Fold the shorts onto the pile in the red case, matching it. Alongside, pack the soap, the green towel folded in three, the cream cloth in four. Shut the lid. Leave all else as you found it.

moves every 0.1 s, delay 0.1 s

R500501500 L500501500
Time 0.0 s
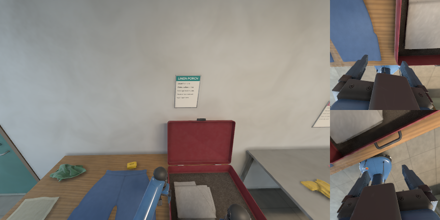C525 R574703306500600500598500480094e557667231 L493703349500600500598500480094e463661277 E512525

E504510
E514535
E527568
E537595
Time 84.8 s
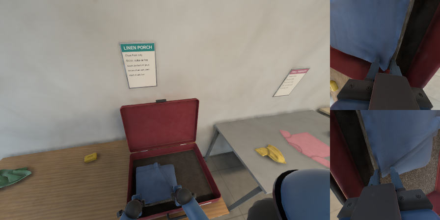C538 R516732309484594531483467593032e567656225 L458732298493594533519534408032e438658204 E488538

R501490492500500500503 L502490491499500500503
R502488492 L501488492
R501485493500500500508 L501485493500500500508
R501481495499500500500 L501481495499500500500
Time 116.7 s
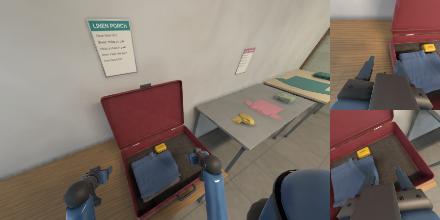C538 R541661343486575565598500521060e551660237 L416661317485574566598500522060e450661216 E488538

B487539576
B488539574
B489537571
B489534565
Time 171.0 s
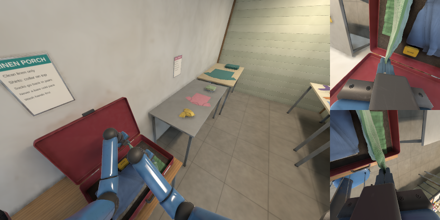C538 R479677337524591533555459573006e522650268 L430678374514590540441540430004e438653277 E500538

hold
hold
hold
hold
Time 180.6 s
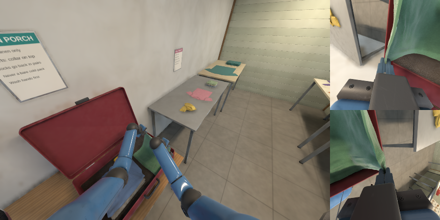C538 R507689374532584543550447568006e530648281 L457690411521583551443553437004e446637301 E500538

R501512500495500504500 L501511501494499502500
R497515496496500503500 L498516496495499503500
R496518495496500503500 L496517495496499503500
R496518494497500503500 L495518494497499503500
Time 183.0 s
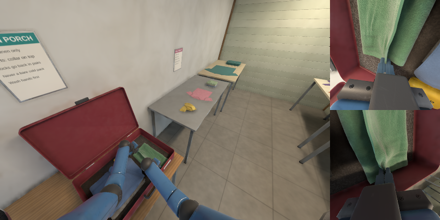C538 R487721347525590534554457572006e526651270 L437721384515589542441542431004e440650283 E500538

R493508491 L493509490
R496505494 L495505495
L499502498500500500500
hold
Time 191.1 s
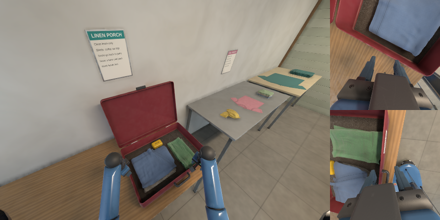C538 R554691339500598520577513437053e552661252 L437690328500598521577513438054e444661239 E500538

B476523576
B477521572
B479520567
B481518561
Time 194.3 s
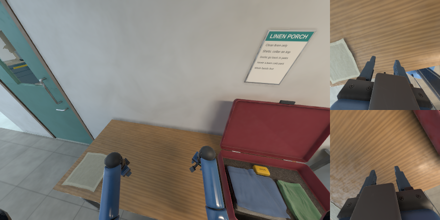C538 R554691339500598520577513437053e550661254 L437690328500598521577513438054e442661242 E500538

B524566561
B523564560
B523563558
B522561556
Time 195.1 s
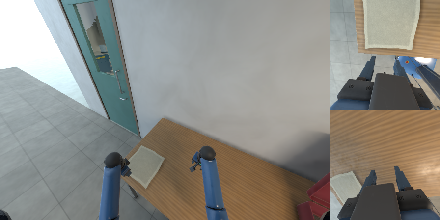C538 R555691339500598520577513437053e553661253 L437690328501598521577513438054e444661242 E500538

B514535533
B511529527
B509521520
B506514513
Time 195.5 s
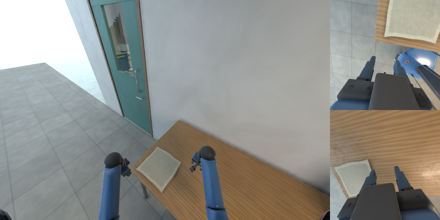C538 R555690339500598520577513437053e554661252 L437690328501598521577513438054e446661242 E500538

B503507506
hold
hold
hold
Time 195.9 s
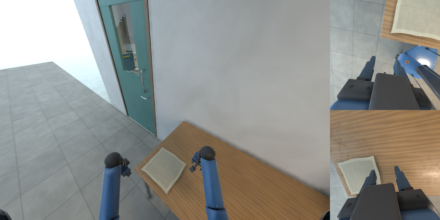C538 R554691339500598520577513437053e555661251 L437690328501598521577513438054e447661242 E500538

hold
hold
hold
R500504500e500503500 L500504500e500503500
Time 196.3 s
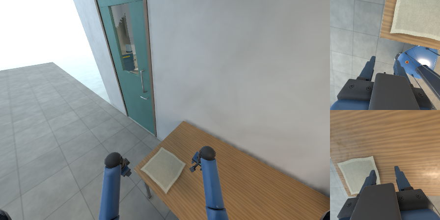C538 R554691339500598521577513437053e555661252 L437690328500598521577513438054e446661242 E500538

R501511500e500510500 L501511500e500510500
R501519499e500517500 L501519499e500517499
R500525500e500521499 L500524499e500521499
R499527500e500522498 L499527500e500521499
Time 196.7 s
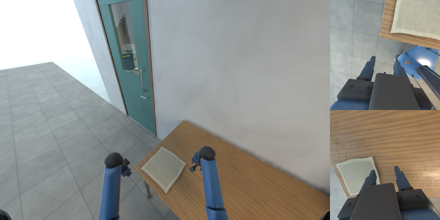C538 R554691339500598521577513437053e554662251 L437691328500598521577513438054e446663242 E500538

R499523500e500521499 L499524501e500521500
R500519500e500520501 L500519500e500520501
R501514500e500520502 L501513500e500520502
Re500512502 L501506500e500512502
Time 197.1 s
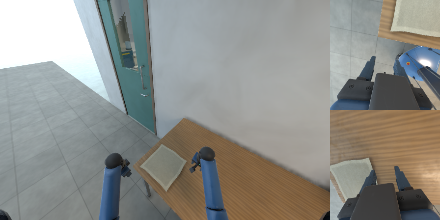C538 R554692339500598520577513437053e555662251 L437691328500598521577513438054e447662242 E500538

hold
hold
hold
hold
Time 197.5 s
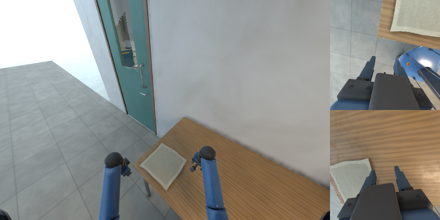C538 R554690339500598521577513437053e555661252 L437690328500598521577513438054e446661242 E500538

R491502509499500499500 L509502501499500500500
R482502519 L518503502497500500500
R477503524498500499500 L523503504496500500500
R476504525498500499500 L525504504496500500500
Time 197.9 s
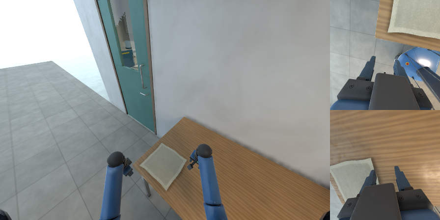C538 R549691344501598519577512437053e553659259 L442690329500598518577511437054e446661245 E500538

R475506526498499498500 L527506503496499500500
R474507527498499498500 L528509503495499500500
R473509529497500498500 L529511503495500500500
R472511529497500498500 L530512503495500500500
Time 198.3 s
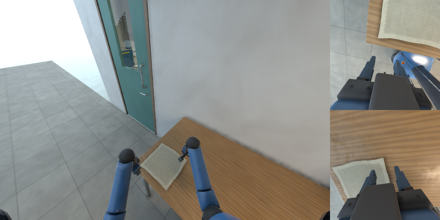C538 R538693356504599515578507437053e548655273 L454693331500599511578507437054e448661250 E500538

R473513528498500498500 L530514503494500499500
R474515527498500499500 L530516502494500499500
R476515525498499499500 L528516501495499500500
R479515522498499499500 L525516501496499500500
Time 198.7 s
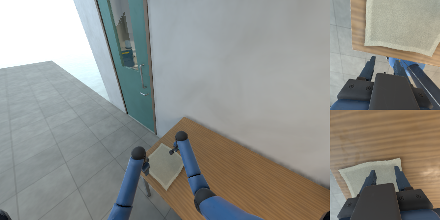C538 R526699368507599511578502437053e542648286 L467699332500600502578502437054e451660255 E500538

R482518519 L522518502
R485521516500500500500 L519521501
R487522514 L516523501
R489521512 L514522501
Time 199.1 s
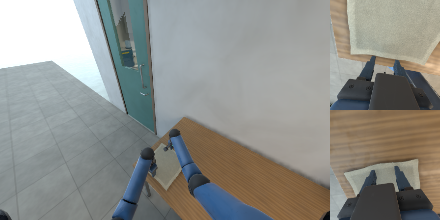C538 R518707376508599509578500437053e537640296 L477708333500600500578500438054e453659257 E500538

R494513507 L508514500
R498505502
hold
R500500499
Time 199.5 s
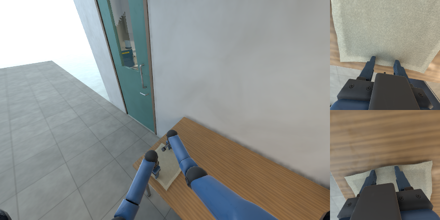C538 R516712378508599509578500437053e536637298 L480712333500600500578500438054e453659257 E500538

hold
hold
hold
R501501499
hold
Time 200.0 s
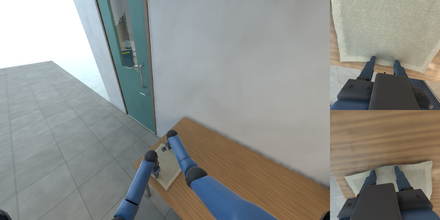C538 R516712378508599510578500437053e536637298 L479712333500600500578500438054e453659257 E500538

hold
hold
R499503499 L501503501
R498506498 L502506502
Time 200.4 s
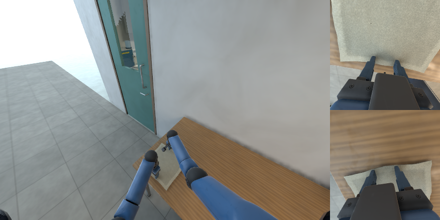C538 R516712378508599510578500437053e536638298 L480713333500600500578500438054e453659258 E500538

hold
L501502500
R500501499 L500501500500500500497
R500503499 L500502500
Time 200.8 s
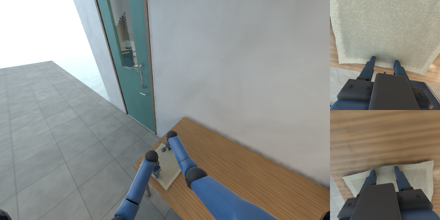C538 R516713378508599510578500437053e536638298 L480714333500600500578500438054e454659258 E500538

R500504500 L500502500
R500504501500500500497 L500502500
L500503500
hold
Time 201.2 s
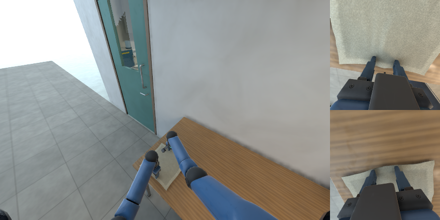C538 R516714378508599510578500437053e535637299 L480714334500600500578500438051e454659259 E500538

R500503500500500500490 L500502500500500500490
L500503500500500500490
L500503500500500500504
hold
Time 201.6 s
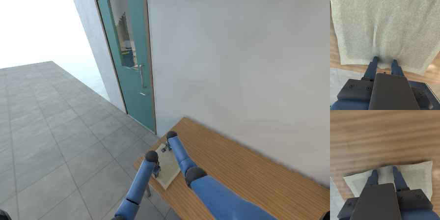C538 R516714378507599510578500437043e535637299 L480714334500600500578500438044e454659258 E500538

R501504500500500500490 L500503500500500500490
R501504500500500500490 L499503500500500500490
R501503500500500500503 L499504499500500500490
R501504500 L500504499499500500490
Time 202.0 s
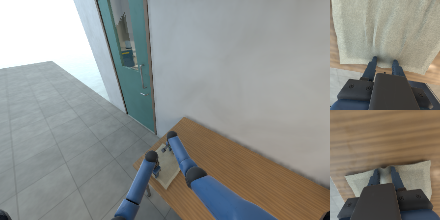C538 R516714378507599510578501438034e536637299 L480714334500600501578500438037e454659258 E500538

L500503500
L499503500500500500503
R501504500499500499490 L499504500500500500493
R501504500499500499490 L499504499500500500490
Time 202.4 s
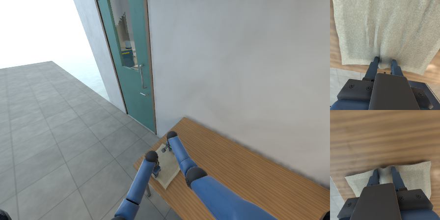C538 R516714378507599510578500438037e535637299 L480714334500600500578500438038e453659258 E500538

R501504500500500500490 L499504499499500500490
L500504499499500500490
hold
R501503500500500499503
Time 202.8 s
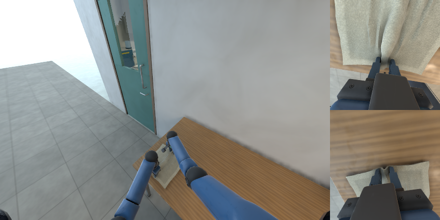C538 R516714378507599510578501438027e536637299 L480714334500600500578500438028e454659258 E500538

R501504500500500499494 L499504499500500501492
R501504500500500500490
R501504500500500500490
R501504500500500500490 L499503499499500500500
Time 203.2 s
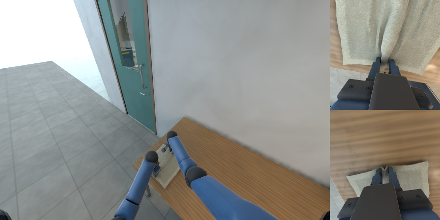C538 R516714378507599510578500438020e535637299 L480714334500600501578501438024e453659258 E500538

R501504500500500500503 L499504499
R501504500 L499504499499500500503
hold
hold
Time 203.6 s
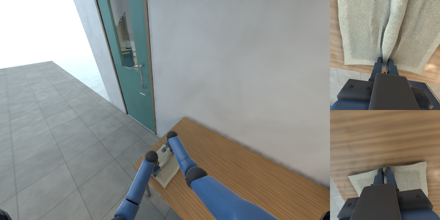C538 R516714378507599510578501438023e536637299 L480714334500600500578500438020e453659258 E500538

hold
hold
R501504500500500499490 L499505499500500500490
R501504501499500499490 L499505499500500500490
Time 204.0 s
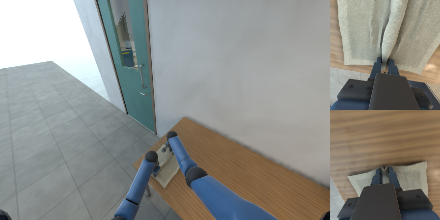C538 R516714378507599510578501438023e535637299 L480714334500600501578500438023e453659258 E500538

R501504501499500500490 L499504499499500500490
hold
hold
hold
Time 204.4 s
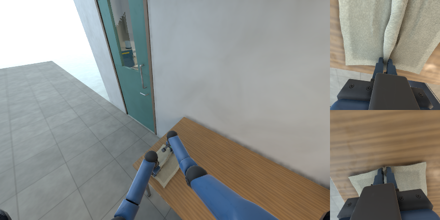C538 R516714379507599509578500438013e535637300 L480714334501600500578500438014e453659258 E500538

R501505500500500499495 L499504499500500501494
hold
R502504500500501500495
hold
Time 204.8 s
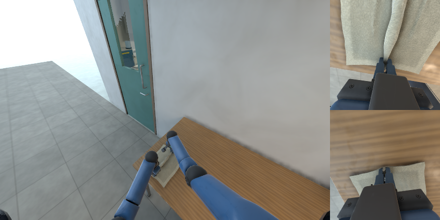C538 R516714379507599509578500437007e535636300 L480714334500600501578501438011e453659258 E500538

L499505499499500500495
L499505498
L499504498499500500495
L499504498499500500495
L499504499499500501495
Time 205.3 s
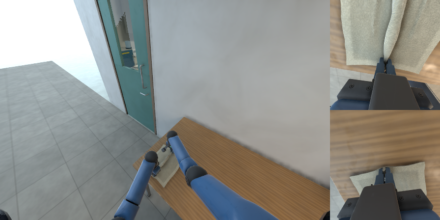C538 R516714379507599509578500437007e536637300 L480714334501600501578500438009e453659258 E500538

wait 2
L499505498
R502503500
L499504498499500500500
R502504501
hold
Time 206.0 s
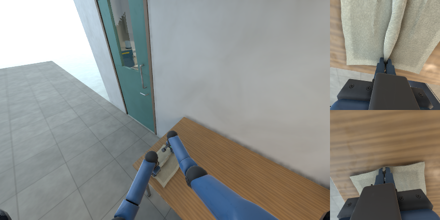C538 R516714379507599509578500437007e536637300 L480714334500600501578500438009e453659258 E500538

hold
L499505499
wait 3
L499504498
hold
hold
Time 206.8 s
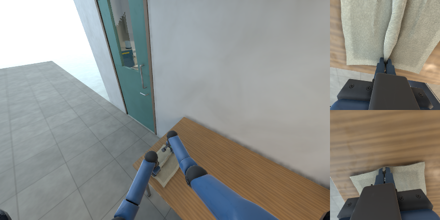C538 R516714379507599509578500437007e536636300 L480714334500600501578500438009e453659258 E500538

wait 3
L499505499
hold
hold
L499504498
hold
hold
R502504500
L499505499
hold
hold
L499504499
hold
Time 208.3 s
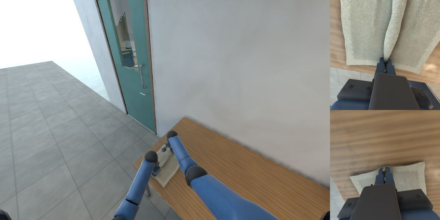C538 R516714379507599509578500437007e536637300 L480714334500600501578500438009e453659258 E500538

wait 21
R502502501 L499501499
R502496501e500491500 L499495499e500491499
R502487501e500483500 L500486499e500482499
R501479500e500479499 L500480499e500478500
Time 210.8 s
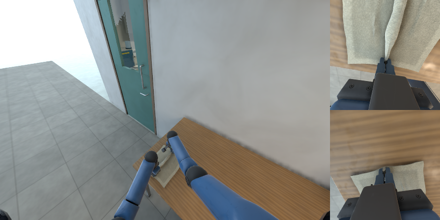C538 R516715378507599509578500437007e536637299 L480714333500600500578500438007e453659257 E500538

R501478500e500480499 L500479498e500479500
R501483500e500479501 L499483498e500480500
R501491501e500487501 L499492499e500488500
Re500496500
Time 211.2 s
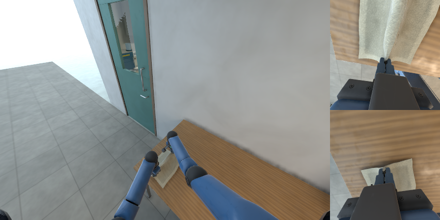C538 R516715378507599509578500437007e535636300 L480715333500600500578500438007e453659258 E500538

R501502501500500499495
hold
R500500501501500500500
hold
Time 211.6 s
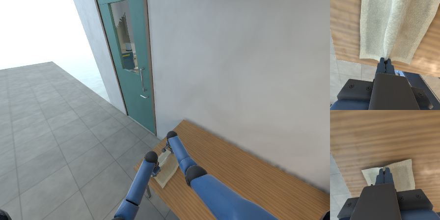C538 R516715378508599509578500437005e535636299 L480715333500600500578500438007e453659257 E500538

R501500500
hold
hold
R500492503503500501500 L499493500501500502500
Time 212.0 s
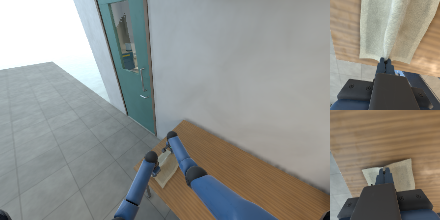C538 R516715378507599509578500437005e535637299 L480715333500600500578500438007e453659257 E500538

R499483504505499503500 L497484501503500504500
R497475505507499504500 L495475502505501507500
R495469506509500505500 L493470503506501508500
R493467508510500506500 L491468505506500508500
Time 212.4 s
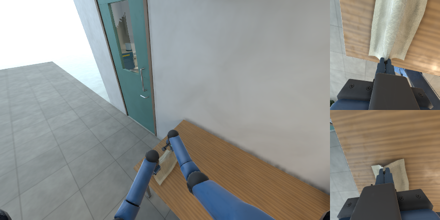C538 R514705380501598519578511439005e538642293 L478705334492599507577511437007e454659257 E500538

R492468509509499506500 L490469507505499508500
R492474509507499505500 L490474507504500507500
R494481508505500503500 L492481506503500505500
R497489505503500502500 L495491503502500503500
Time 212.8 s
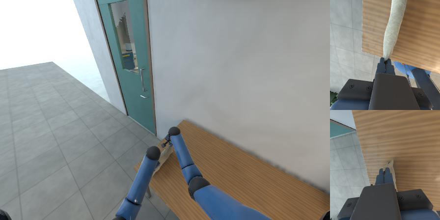C538 R511694383494596528578522441005e538644290 L474693337483597514576522439007e455659258 E500538

R499496502502500501500
hold
hold
hold
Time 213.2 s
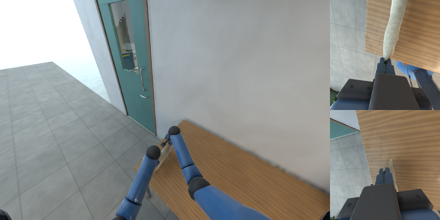C538 R510693383493595529577524441005e538644290 L474692338482597515575524439007e455659258 E500538

hold
hold
hold
hold
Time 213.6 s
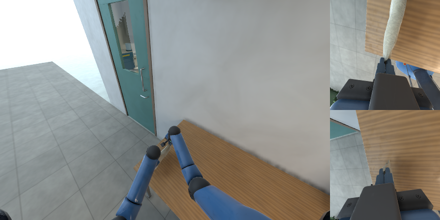C538 R510693383493595529577524441005e539644290 L474693338482597515575524439007e455659258 E500538

hold
hold
hold
hold
